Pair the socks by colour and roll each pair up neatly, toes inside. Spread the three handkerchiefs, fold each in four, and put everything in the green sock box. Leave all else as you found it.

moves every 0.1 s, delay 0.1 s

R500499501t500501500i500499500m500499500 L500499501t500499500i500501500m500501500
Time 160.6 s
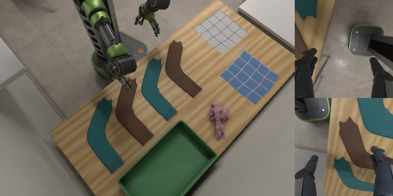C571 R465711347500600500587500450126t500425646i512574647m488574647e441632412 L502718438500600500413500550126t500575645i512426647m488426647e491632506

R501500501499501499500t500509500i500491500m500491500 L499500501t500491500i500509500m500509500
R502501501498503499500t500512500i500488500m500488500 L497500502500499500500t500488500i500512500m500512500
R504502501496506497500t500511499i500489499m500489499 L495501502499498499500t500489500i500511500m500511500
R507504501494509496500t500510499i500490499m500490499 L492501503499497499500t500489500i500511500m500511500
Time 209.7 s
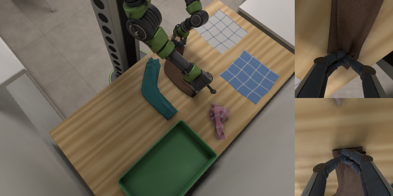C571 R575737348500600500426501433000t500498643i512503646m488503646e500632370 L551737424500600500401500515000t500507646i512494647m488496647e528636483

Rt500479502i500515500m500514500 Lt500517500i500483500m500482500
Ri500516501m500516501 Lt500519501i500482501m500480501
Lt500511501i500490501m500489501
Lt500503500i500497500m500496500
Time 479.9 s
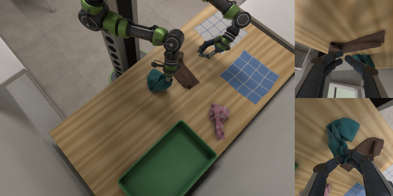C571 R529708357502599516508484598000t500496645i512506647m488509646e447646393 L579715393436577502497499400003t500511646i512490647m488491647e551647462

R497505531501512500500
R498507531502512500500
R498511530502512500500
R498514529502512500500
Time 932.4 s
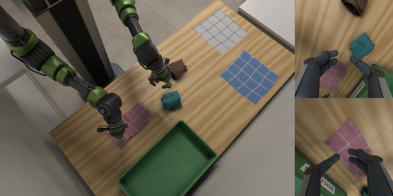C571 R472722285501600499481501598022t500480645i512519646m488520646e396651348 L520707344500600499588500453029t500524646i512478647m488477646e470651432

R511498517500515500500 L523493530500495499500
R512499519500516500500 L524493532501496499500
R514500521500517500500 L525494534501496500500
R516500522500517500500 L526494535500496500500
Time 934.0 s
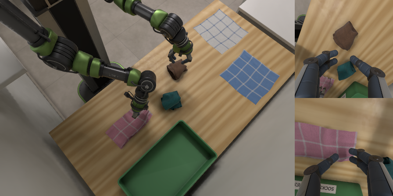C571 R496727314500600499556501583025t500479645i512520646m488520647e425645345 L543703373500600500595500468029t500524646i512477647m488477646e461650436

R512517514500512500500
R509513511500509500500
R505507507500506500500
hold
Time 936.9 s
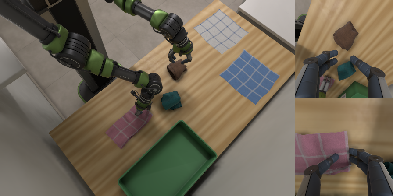C571 R498739318499600500565501576024t500479645i512520646m488520647e437639343 L543703373500600500595500468029t500524646i512477647m488477646e461650435

R499503500500501499500
hold
hold
R499503501500500500500t500499501
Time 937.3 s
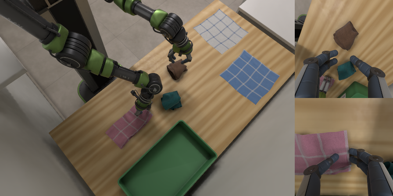C571 R498739318500600499566501576024t500479645i512520646m488520647e437639343 L543703373500600500595500468029t500524646i512477647m488477646e461650435

hold
Rt500498501
Rm500501500
hold
R498502500t500504500i500496500m500496500
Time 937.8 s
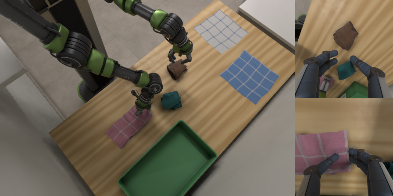C571 R498739318499600499566502575024t500479645i512520646m488520646e438638343 L543703373500600500595500468029t500524646i512477647m488477646e461650435

R497502499502499499500
R496502498t500504500i500496500m500495500
R496502498t500504500i500496500m500495500
R496502498502500499500t500504500i500496500m500495500
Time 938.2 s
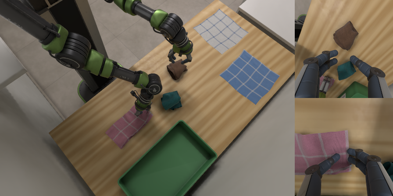C571 R498739317500600500565500576017t500482645i512516646m488516646e436639343 L543703373500600500595500468029t500524646i512477647m488477646e461650435

R496502498i500496500m500495500
R497502498502500499500t500503501i500495500m500495500
R497502498502500498500t500503501m500495500
R496503498t500503501i500495500m500495500
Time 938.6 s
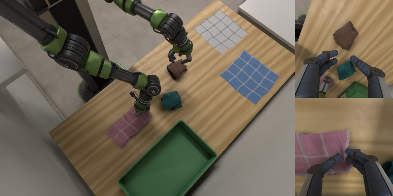C571 R497739316501600501565499576006t500487645i512511646m488510647e435640343 L543703373500600500595500468029t500524646i512477647m488477646e461650435

R496503498502500498500t500504501i500495500m500495500
R496503498t500504501i500495500m500495500
R497502499t500504501i500495500m500495500
Rt500498501i500495500m500494500
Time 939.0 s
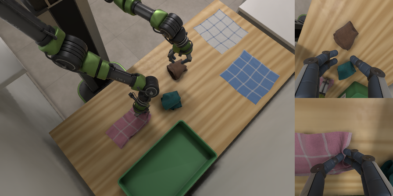C571 R496739316502600502565497576000t500492645i512507647m488506647e433641342 L543703373500600500595500468029t500524646i512477647m488477646e461650435

Rt500497500i500494499m500494499
Rt500505498i500495498m500494497
Rt500516493i500489494m500488493
R497503500t500524487i500483490m500482489 L499499499
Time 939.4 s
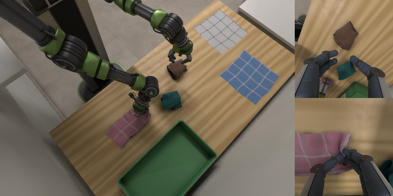C571 R496739316502600503565496576000t500492645i512505647m488504647e432641342 L543703373500600500595500468029t500524646i512477647m488477646e461650435

Rt500525485i500481489m500479488
hold
Rt500524486
hold
R498499501501500499500
R497496500502500499500
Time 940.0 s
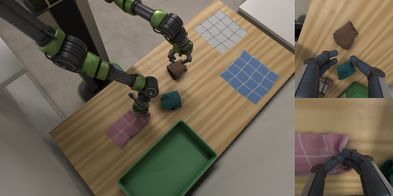C571 R496739315502600503565496576000t500493644i512504646m488504647e432641342 L543703373500600500595500468029t500524646i512477647m488477646e461650435

R496491499503500498500
R496487497503500497500
R495484496503500497500
R494483495504500497500
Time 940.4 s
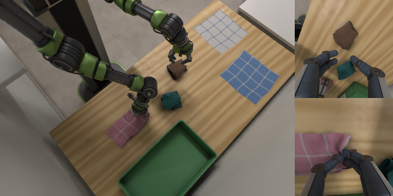C571 R496737315504600505565493576000t500493644i512504646m488504647e428643343 L543703373500600500595500468029t500524646i512477647m488477646e461650435

R493483494504500496500
R491483493505500496500
R490484491504500496500
R490485490505500496500
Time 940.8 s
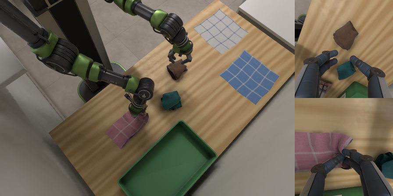C571 R494731313508599510565487575000t500493644i512504646m488504647e421646343 L543703373500600500595500468029t500524646i512477647m488477646e461650435

R489487490505500496500
R489487489505500496500
R488489489505500496500
R488489488504501496500
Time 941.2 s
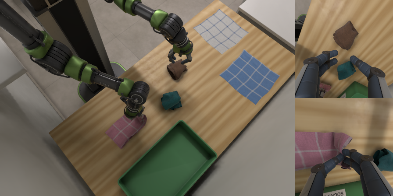C571 R490727310513598516564479574000t500493644i512504646m488504647e415647342 L543703373500600500595500468029t500524646i512477647m488477646e461650435

R487490488505501496500
R487490487505501496500
R487491487505501496500
R486493487505501495500
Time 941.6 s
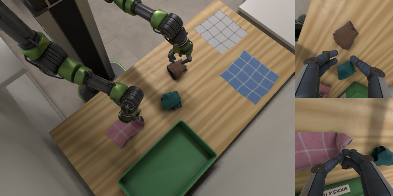C571 R487723306518596521563472572000t500493644i512504646m488504647e410649342 L543703373500600500595500468029t500524646i512477647m488477646e461650435

R486494487505501495500
R486495486505500495500
R486497486505500496500
R486499486505501495500
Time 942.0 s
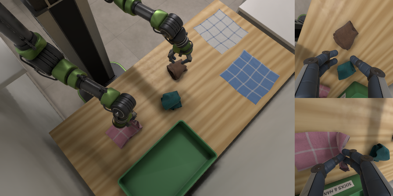C571 R482721301524593528562463570000t500493644i512504646m488504647e406649342 L543703373500600500595500468029t500524646i512477647m488477646e461650435

R486501486505501495500
R486502486505501495500
R485503486506501495500
R485503486506501494500
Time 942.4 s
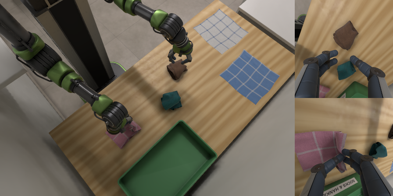C571 R477721296530590533560456566000t500493644i512504646m488504647e403650341 L543703373500600500595500468029t500524646i512477647m488477646e461650435

R486504486506501494500
R486504486506501494500
R487505487506501495500
R488506488506501495500
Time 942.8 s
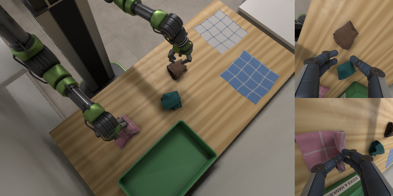C571 R473722291536584539557446562000t500493644i512504646m488504647e402650340 L543703373500600500595500468029t500524646i512477647m488477646e461650435

R489509489506501495500m500480489
R489511489506501494500
R489512490505501494500
R490512491505501494500
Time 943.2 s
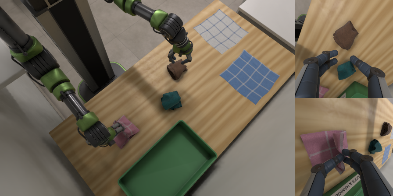C571 R469726287542579545554438557000t500493644i512504646m488504647e402649337 L543703373500600500595500468029t500524646i512477647m488477646e461650435

R492511493504500496500
R494509495503500497500
hold
hold
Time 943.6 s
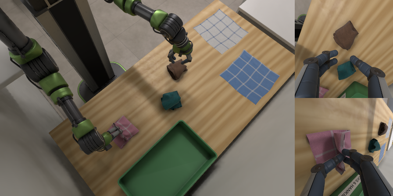C571 R467729285546574549551433554000t500493644i512504646m488504647e403649334 L543703373500600500595500468029t500524646i512477647m488477646e461650435

hold
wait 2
R500500501501500500500
hold
hold
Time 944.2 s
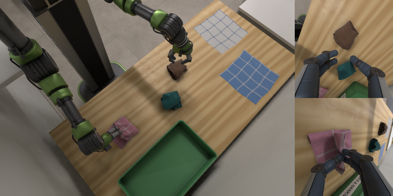C571 R467730285546574549551433554000t500493644i512504646m488504647e403649334 L543703373500600500595500468029t500524646i512477647m488477646e461650435

hold
R499499501
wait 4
R499500500
R498501498
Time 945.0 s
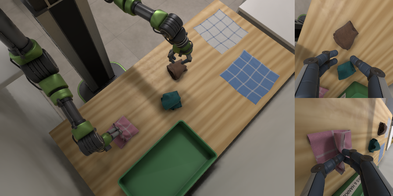C571 R467730285546574549551432553000t500493644i512504646m488504647e403649334 L543703373500600500595500468029t500524646i512477647m488477646e461650435

R496503496
R495504495500500499500
R494505495
R494506495
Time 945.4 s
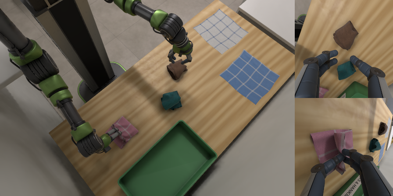C571 R466731283547573549551432553000t500493644i512504646m488504647e403648333 L543703373500600500595500468029t500524646i512477647m488477646e461650435

R494507495500500499500
R494508495501500498500
R495508496
R496508497502501498500
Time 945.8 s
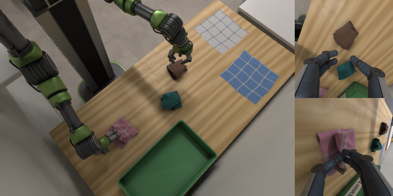C571 R464733281548572550550431553000t500493644i512504646m488504647e403648331 L543703373500600500595500468029t500524646i512477647m488477646e461650435

R497507498
R497506498501500499500
hold
hold
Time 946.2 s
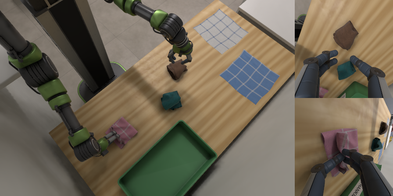C571 R463736281549571551549429551000t500493644i512504646m488504647e404647329 L543703373500600500595500468029t500524646i512477647m488477646e461650435

hold
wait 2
R498500499495500505500t500521489i500485492m500483491
R497501497490500510500t500507495i500497497m500496496
R496500497486500513500t500492500i500511500m500511499
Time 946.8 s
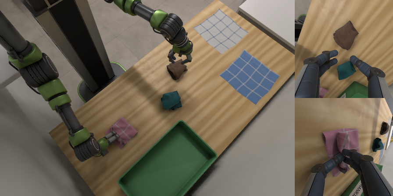C571 R462736280547573549551432553000t500493644i512504646m488504647e404647329 L543703373500600500595500468029t500524646i512477647m488477646e461650435

R496498498485500514500t500486501i500514500m500516500
R496497499485500514500t500484502i500516501m500517501
R497497498485500514500t500491501i500510501m500509501
R497499498485500514500i500504501
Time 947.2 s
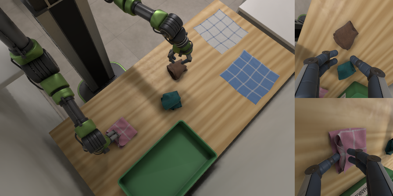C571 R461736279533587535560451563022t500479645i512518646m488519646e404649334 L543703373500600500595500468029t500524646i512477647m488477646e461650435

R498499498485500514500
R498500498485500514500t500501500
R498500499485500514500
R498501500485500514500
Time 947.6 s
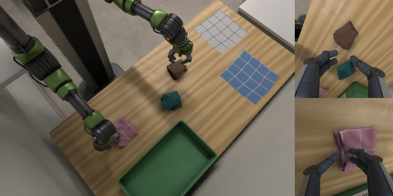C571 R460737277516597517567477570025t500479645i512520647m488521647e405649338 L543703373500600500595500468029t500524646i512477647m488477646e461650435

R499500500485500514500
R498499499486500513500
R498498498487500512500
R495499497489500509500
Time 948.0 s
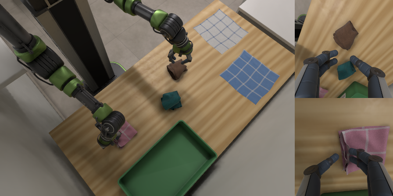C571 R459737277502600502569497572024t500479645i512520647m488521647e407649338 L543703373500600500595500468029t500524646i512477647m488477646e461650435

R494499496493500506500
R492500494496500504500
R491500493
R491500492
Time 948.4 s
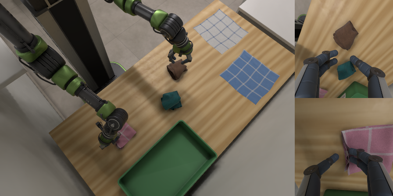C571 R457736275494600494569509572024t500479645i512520647m488521647e408649338 L543703373500600500595500468029t500524646i512477647m488477646e461650435

R491500493
R491499493
R490499493
R491497493
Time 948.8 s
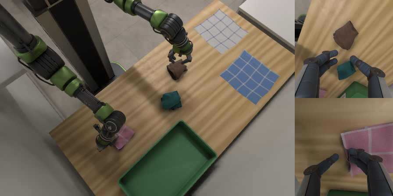C571 R454737272494600494569509572024t500479645i512520647m488521647e408649338 L543703373500600500595500468029t500524646i512477647m488477646e461650435

R492495493
R493491493
R493487495
R495484496
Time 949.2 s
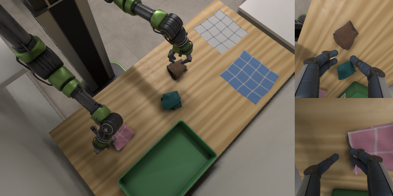C571 R451735269494600494569509572024t500479645i512520647m488521647e406649338 L543703373500600500595500468029t500524646i512477647m488477646e461650435

R496481498
R498482499
R498484500
R499489500
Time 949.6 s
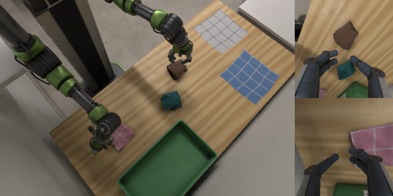C571 R450728268494600493569509572024t500479645i512520647m488521647e404649340 L543703373500600500595500468029t500524646i512477647m488477646e461650435

hold
hold
hold
R501496503501499499500t500499500i500501500 L500498497499500495500t500499500i500501500
R503491505501497498500 L501496494498500491500t500496499i500503499m500502500
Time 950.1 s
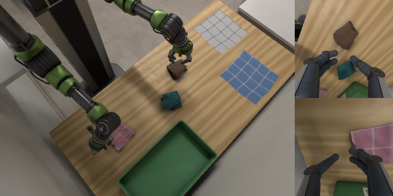C571 R450727268494600494569509572024t500479645i512520647m488521647e404649340 L543703373500600500595500468029t500524646i512477647m488477646e461650435

R505483508502494498500 L502494491497500487500t500498500i500502500
R506477511503491497500 L503493491496500486500t500496499i500503499m500503499
R507474513503489497500 L503494490496501486500t500501500i500500501m500501500
R508473514503488497500 L504494490495501486500
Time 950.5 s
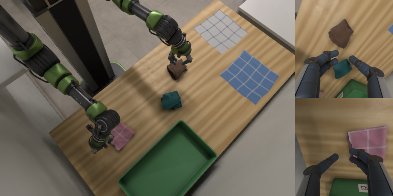C571 R452721271497600496563505577026t500478645i512521647m488521647e400650343 L544701370514599497594485468024t500520645i512480646m488479646e459649439

R507476515503489498500 L504494489495502486500i500499500
R506478515503489498500 L504494489494503486500
R504484516503490499500 L504494489494504486500
R502489516502491499500 L504494489494505485500
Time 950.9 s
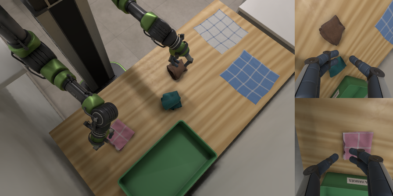C571 R455714275499600499554502584026t500478645i512521647m488521647e398651345 L546699366528596491590471468026t500522645i512479647m488479646e458648442

R502493517502492500500 L503494489493505485500
R501496518502492501500 L502494489493506485500
R502496518501491501500 L502494489493508486500
R502497518501491501500 L501495490493509487500
